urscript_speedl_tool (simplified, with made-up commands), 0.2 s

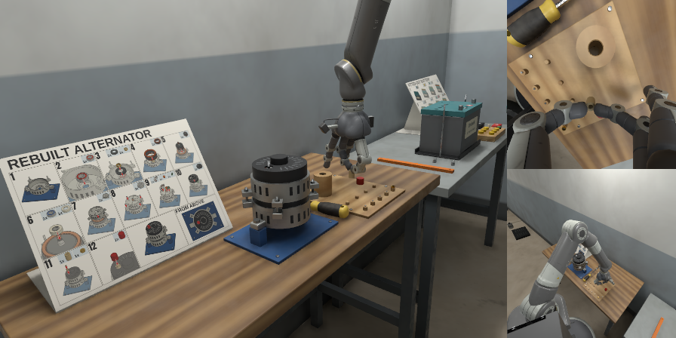R 261 374 1062, 0 100 0, -29 0 96, 9, tips 0 -19 158, 30 98 175, 0 14 160, -30 102 173. Base. Camera 433, -2 31 95, 100 7 0

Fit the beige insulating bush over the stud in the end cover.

speedl(in_tool([0.052, -0.028, -0.136, 0.00, 0.01, -0.08]), a=5)
rq_move(255)
set_thumb([0.000, 0.000, 0.000])
set_index([0.000, -0.009, 0.004])
set_middle([0.000, 0.000, 0.000])
set_ring([0.000, -0.009, 0.005])
set_base([0.000, 0.000, 0.00])
